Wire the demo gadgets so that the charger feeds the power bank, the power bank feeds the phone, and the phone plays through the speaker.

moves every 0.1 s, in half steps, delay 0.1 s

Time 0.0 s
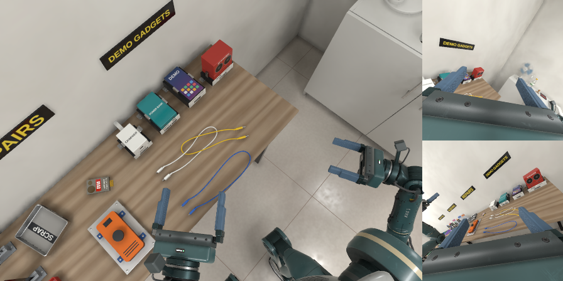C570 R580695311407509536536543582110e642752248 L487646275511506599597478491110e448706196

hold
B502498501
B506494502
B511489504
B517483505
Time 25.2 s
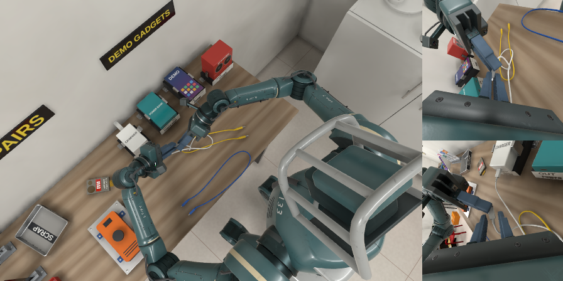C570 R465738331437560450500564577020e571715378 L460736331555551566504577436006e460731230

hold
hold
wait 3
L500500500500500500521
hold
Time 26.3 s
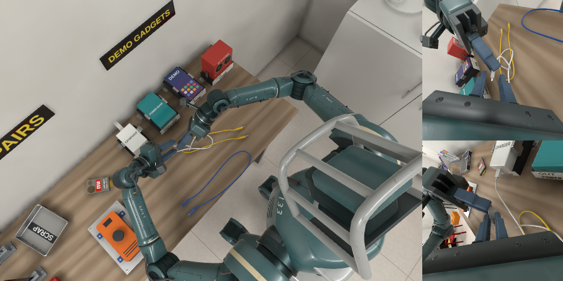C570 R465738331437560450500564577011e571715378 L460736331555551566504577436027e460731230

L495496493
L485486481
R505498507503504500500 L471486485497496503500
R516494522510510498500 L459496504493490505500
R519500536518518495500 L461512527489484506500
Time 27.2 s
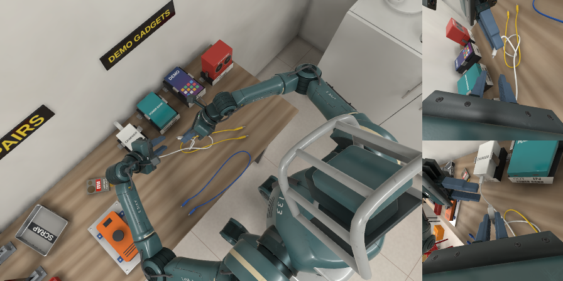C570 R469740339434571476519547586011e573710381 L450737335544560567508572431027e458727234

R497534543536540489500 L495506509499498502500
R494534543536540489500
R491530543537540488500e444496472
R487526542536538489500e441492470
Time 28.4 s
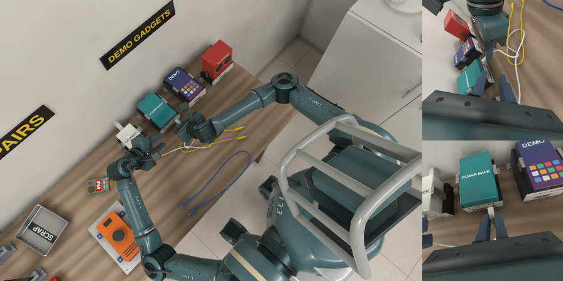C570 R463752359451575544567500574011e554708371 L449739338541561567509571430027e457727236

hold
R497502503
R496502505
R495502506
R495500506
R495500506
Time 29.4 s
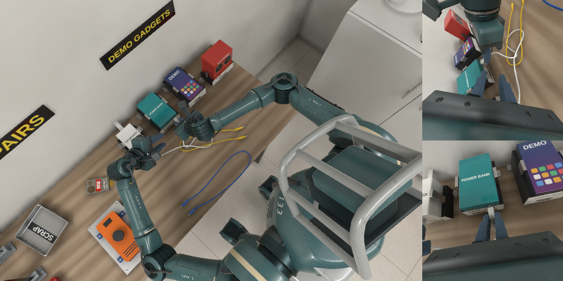C570 R461752361451575544567500574011e554708371 L449739338541561567509571430027e457727236

R488500511
R487500512
R485500514
R484500515
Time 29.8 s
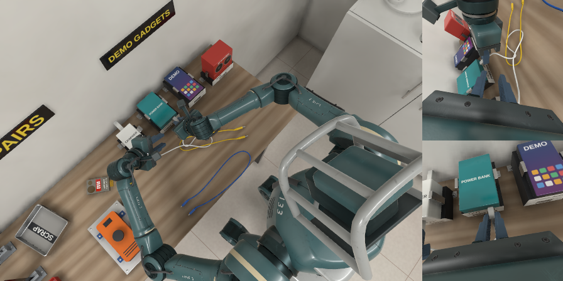C570 R460752362452576544567500574011e553707371 L449739338541561567509571430027e458727236

R481500518
R479500521
R476500524502500504500
R497504503500500500500
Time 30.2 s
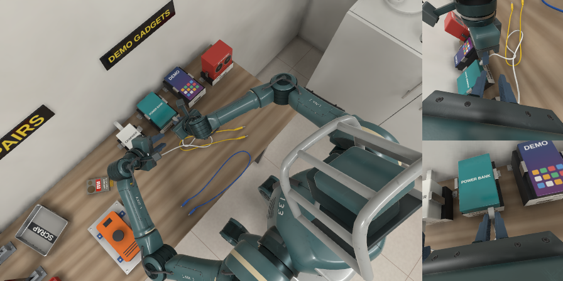C570 R460752362453577544567500574011e552707370 L449739337541561567509571430027e458727236

R497502503503500503500
hold
hold
hold
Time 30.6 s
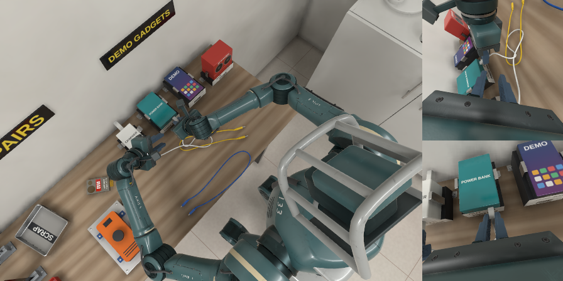C570 R460752362452576544567499574011e553707370 L449739338541561567509571430027e457727236

hold
R499500502502500504500
R500500500
hold
hold
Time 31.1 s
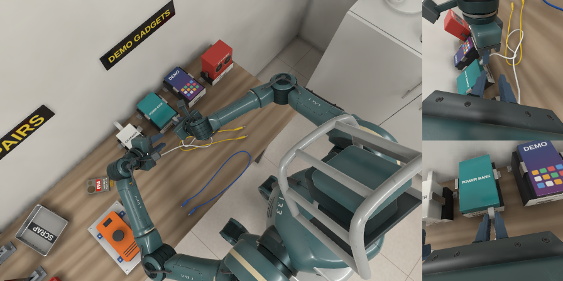C570 R460752362451575545567500574011e553708371 L449739338541561567509571430027e457727236

R503500500
hold
hold
R504500498500500500513
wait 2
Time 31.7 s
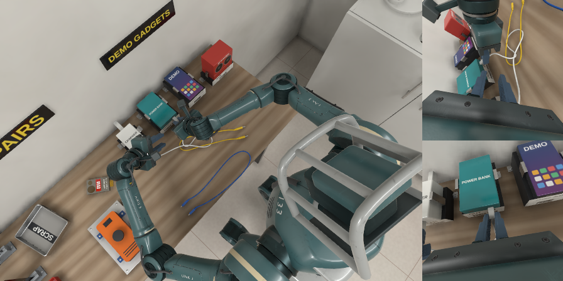C570 R460752362451575545567500574011e553708371 L449739338541561567509571430027e457727236

R498500499
R498498499500500500503 L501502496
R507480492 L507504477497496497500
R516462485497498500500 L514506454491492495500
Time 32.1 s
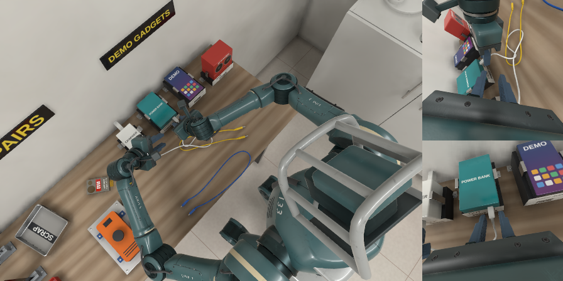C570 R460752361451575545567500574027e553708371 L449739337541561567509571430027e458727236

R521450470486484504500 L521506425479482487500
R520450459474470509500 L525506402467472479500
R519454448465462512500 L530506388459466474500
R519462442463460512500 L532504385457464473500
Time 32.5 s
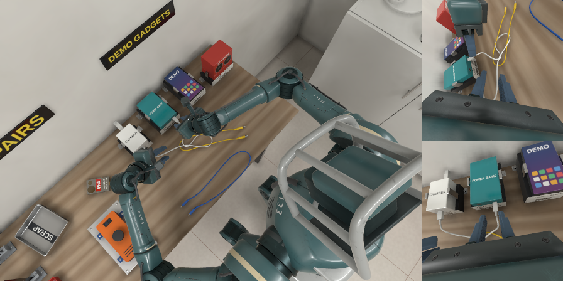C570 R464743356444577531559510580027e559705376 L453740323539567564524559423027e457728222

R517468438461458514500 L532504382458464472500
R520470435461456514500 L534508383458464472500
R521472433461456514500 L535516387460466473500
R520472435463458512500 L533528396460468476500
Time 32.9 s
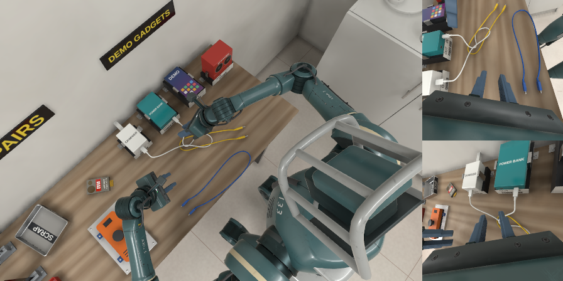C570 R468736343433574492531537588027e570708381 L459742299537577552554528420027e459721201

R520472438465462512500 L529544422467474479500
R519474445468466512500e520516502 L521556455479482487500e519492466
R519478458478476507500 L514552481488492492500
R512482471489486504500 L505538497
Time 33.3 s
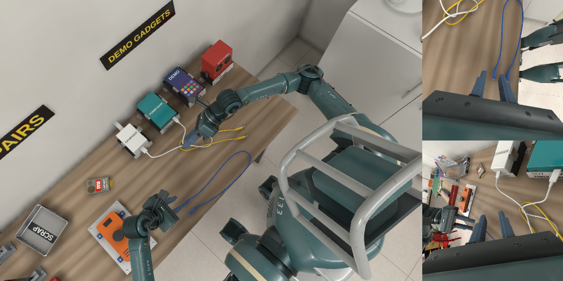C570 R472730331434563460505558581027e576711382 L465748283539582542570503428027e463714187

R507490483496494502500 L502522501
R504498493497498500500
hold
hold
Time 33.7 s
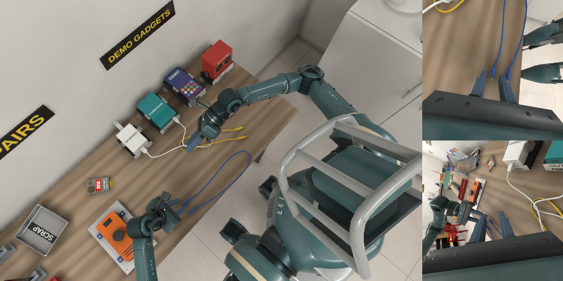C570 R474727326436557449496564577027e576712382 L466755282540582540571500430027e464716187

L503510503503500500500
L506522502
L504528501
L502524501
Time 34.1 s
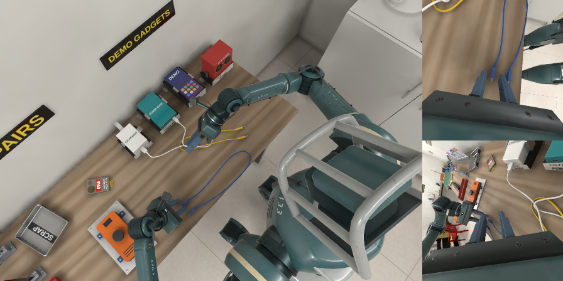C570 R474727326436557449496564576027e576712382 L467758282540582541571500430027e464717187

L500516500
hold
hold
L500500500500500500473
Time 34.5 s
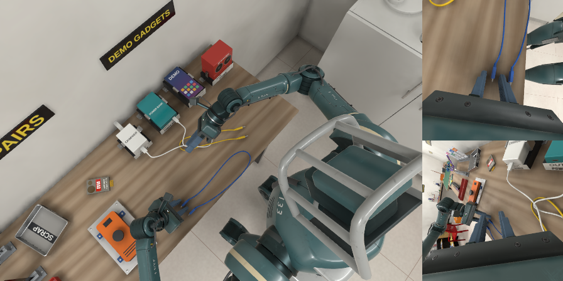C570 R474727326436557449496564576027e576712382 L467761282540582541571501430027e465718187

hold
hold
hold
hold
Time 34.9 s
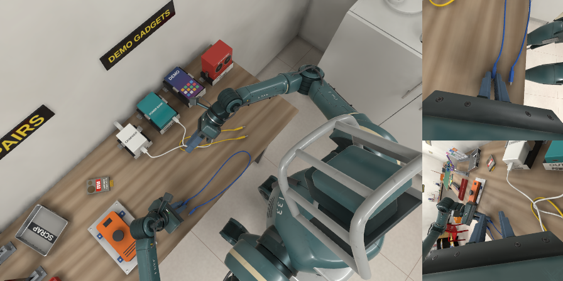C570 R474727326436557449497564576027e576712382 L467761282540582542571501430009e465718187

hold
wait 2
L500476500500502500500
L499452504504504501500
L493438520519516509500
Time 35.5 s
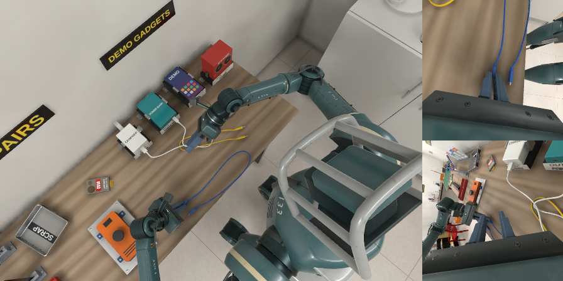C570 R474727326436557449496564576027e576712382 L467759282541581541571500429006e465717187

L490438539535530515500
L488450553542536519500
L486462562544538520500
L484472566545538518500
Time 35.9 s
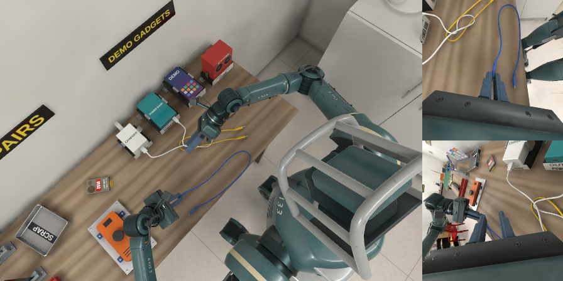C570 R474727326436557449496564576027e576712382 L465747289541576550556522420006e463718190

R498502499 L485476569545538518500
R488508492 L485478569545536521500
R479516484 L484478566545536521500
R475522480 L486478562542534519500
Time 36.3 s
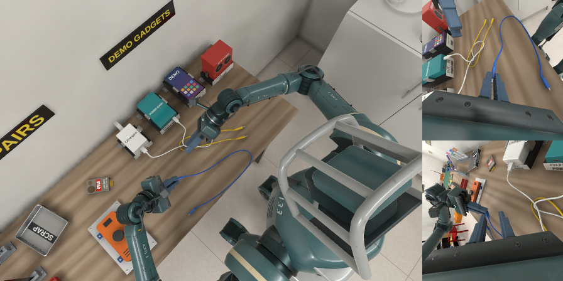C570 R473728325436557449496564576027e575712381 L462742303547564561528554421006e462726202

R476524479 L487478558536532516500
R480520483 L489482546525522511500
R485512487 L492486533513510506500
R492506493 L497492519
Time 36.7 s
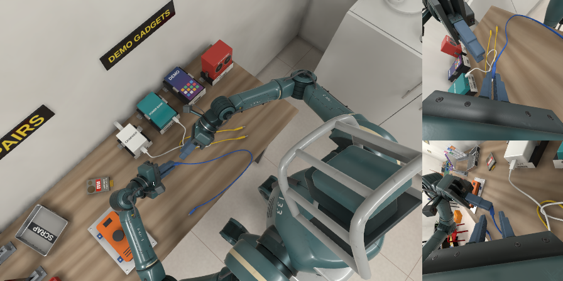C570 R468733321436557448496565576027e570715378 L459737315554554565505575434006e461730215

L498496506502500501500
hold
R500500500
hold
R497504497
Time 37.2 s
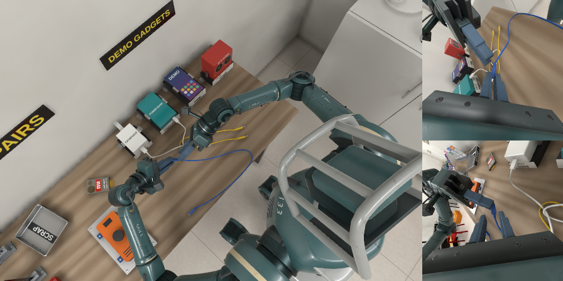C570 R467733320436557449496564576027e570715378 L459736317554553565503577436006e460731217

R491512495
R485520490500502500500
R483522485
R486516485
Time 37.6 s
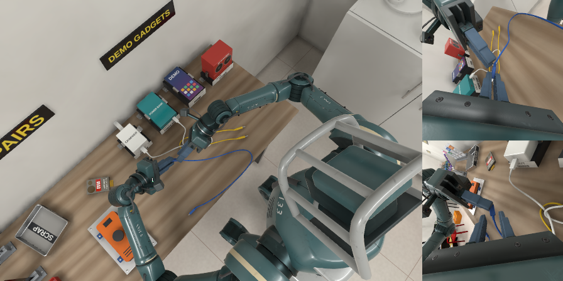C570 R466735320436557449497564576027e568716376 L459736317554553565503577436006e460731217

R492508493
hold
hold
R500498500503500500473
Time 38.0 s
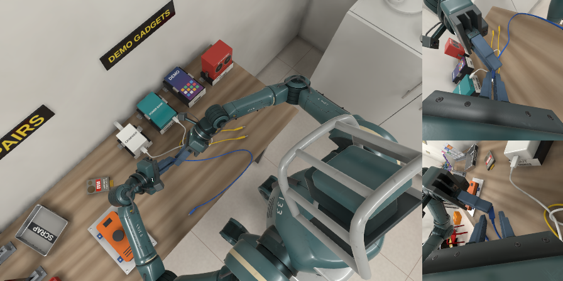C570 R464738317436557449497565576027e566717375 L459736317554553565503577436006e460731217

hold
R500500500500500500500
hold
hold
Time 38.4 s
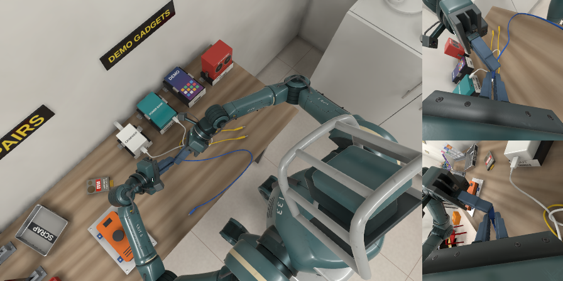C570 R464738317436558450497564577011e566717375 L459736317554553565503576435006e460731217

hold
hold
hold
L500500500500500500521
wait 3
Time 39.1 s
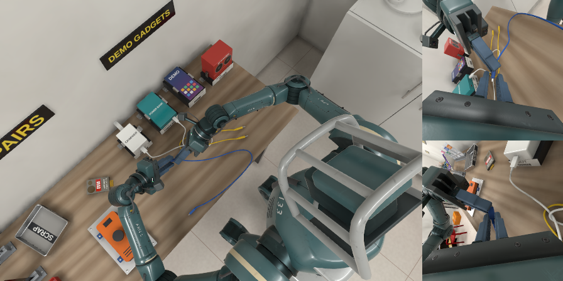C570 R464738318436558450497564577011e566717375 L459736317554553565503576435021e460730217

hold
hold
L495496496
L485486481
R502498504503502500500 L469480481499498502500
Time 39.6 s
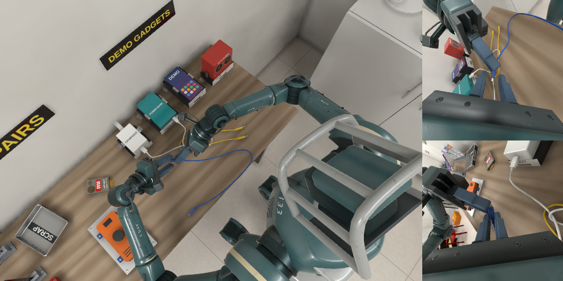C570 R464738318436558450497564577011e566717375 L458736317554553565503576435027e460730217

R513492519507508498500 L450492509495490503500
R519494536512516495500 L440510544490484505500
R513510549524526491500 L449524564489482506500
R503526554533534487500 L460528564492484506500
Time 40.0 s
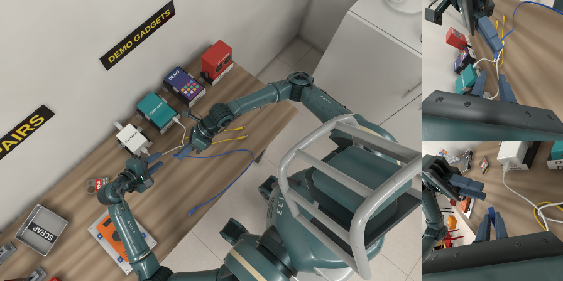C570 R466737322434562459505559581011e568715377 L448735320548557567506573432027e457727220

R495534554536540486500 L471524549493488505500
R491536553537542488500 L481516531
R486536552537542488500 L491506516499496502500
R485534551537542488500
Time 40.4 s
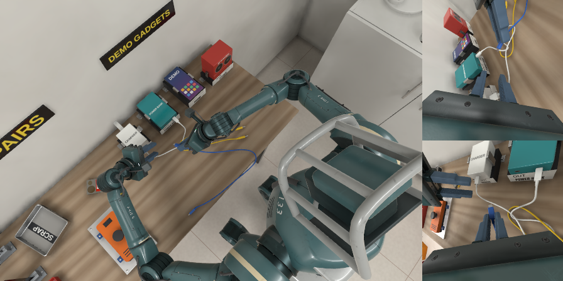C570 R465744334434575496534535588011e565712377 L443739330542561567509571430027e456726230

R481532549537540488500
R479530548536540486500
R478522547532534488500
R474514541524526491500
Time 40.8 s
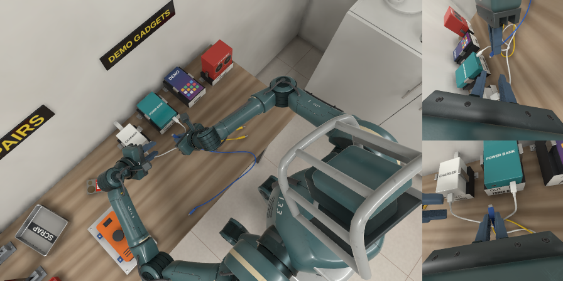C570 R461751344446577534560508579011e554711370 L442739330541561568510571430027e456726230

R477506533514514496500
R482502521
R488500511
hold
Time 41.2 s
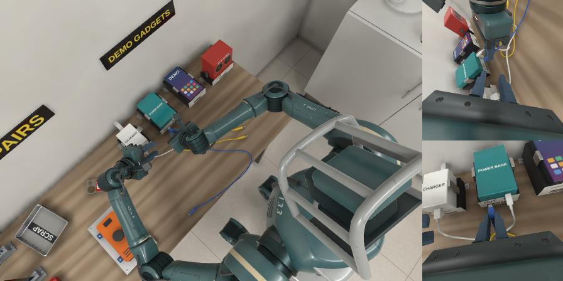C570 R457752350451575545567499574011e547710364 L442739330541561568510571430027e456726230

hold
hold
R499500502
R496500502
R493498505
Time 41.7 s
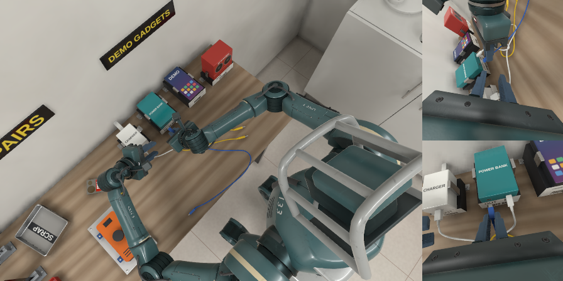C570 R456752351451575545567500574011e547709364 L442739330541561568510571430027e456726230

R493498505
R493498505
R495498503
R493498505
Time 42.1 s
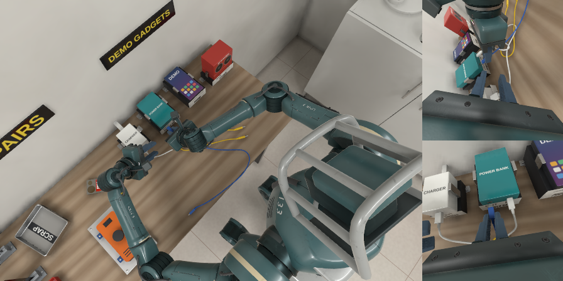C570 R455752352451575545567500574011e546709364 L442739330541561568510571430027e456726230

R492500506
R493500508
R493500508
R491500511
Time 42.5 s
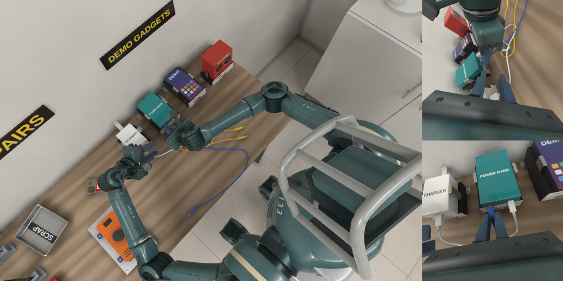C570 R454752352451575544567500574011e546709364 L443739330541561568510571430027e456726230

R487500512
R484500515
R481502518
R479502521
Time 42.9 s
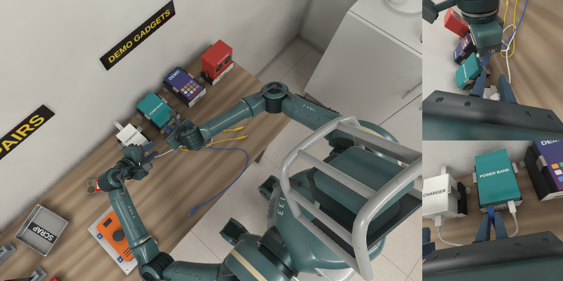C570 R454752353452576544567499574011e545708363 L443739330541561568509571430027e456726230

R475502523
R497504503500500500500
R497502503502500504500
hold
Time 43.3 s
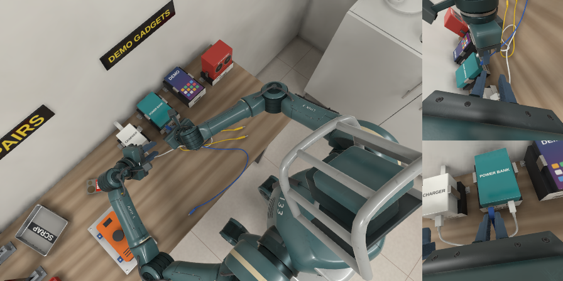C570 R454752352453576544567499574011e545708363 L442739330541561568510571430027e456726230

hold
hold
hold
R506500500
R512500495
